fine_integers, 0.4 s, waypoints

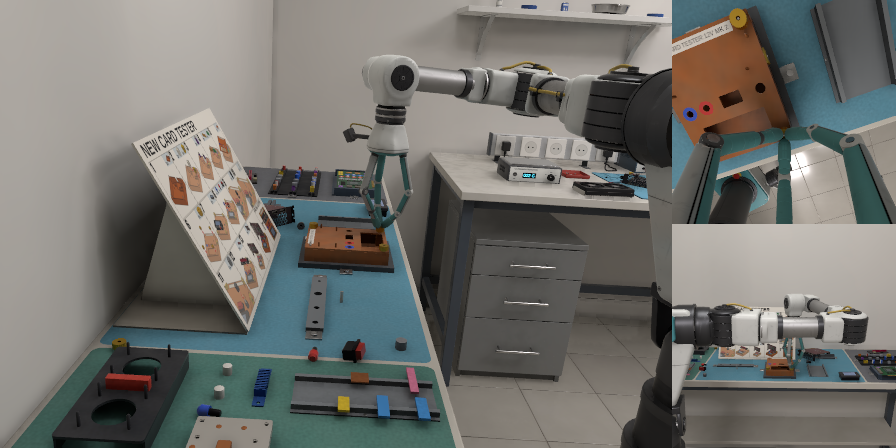R 328 -495 59, 0 0 -100, -88 -47 0, 3, tips 0 -8 200, 7 4 199, -6 4 199. Base. Camera 647 548 398, -20 -93 -31, -98 19 6
32844,-49484,5854,-26921,16176,-71,305,0,-825,19961,713,365,19943,-619,426,19943,0,0,0

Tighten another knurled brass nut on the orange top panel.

32782,-49534,5299,-15453,27356,-71,743,0,-846,19968,903,645,20115,-924,526,20140,6,1,0
